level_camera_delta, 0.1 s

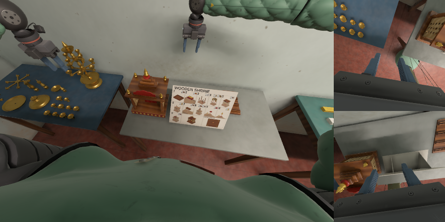R 138 371 640, 0 100 0, 100 0 -7, 60. L -524 359 459, 0 100 0, 100 0 -6, 45. Base. Head 9 59. Camera 1591, 0 86 51, 100 0 0

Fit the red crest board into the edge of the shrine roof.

R514516509500510500500 L500500500 B500500500
